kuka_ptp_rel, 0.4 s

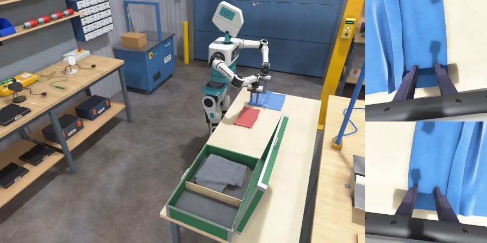R joints 76 36 -101 110 -106 66 -13, 383 -80 22, 0 18 -98, 100 0 0, 40. L joints 82 40 -108 110 -100 61 -19, 395 118 23, -1 -18 -98, -100 0 1, 41. Torso joints 397. Base. Camera 842 -2290 1319, -40 72 -57, 89 46 -4

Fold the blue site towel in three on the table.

R: PTP_REL {A1 0.18, A2 -0.94, A3 0.71, A4 -3.64, A5 1.81, A6 -0.04, A7 -3.08}
L: PTP_REL {A1 -0.06, A2 -1.15, A3 0.75, A4 -3.42, A5 1.35, A6 0.12, A7 -2.58}
L: GRIP(37.9)
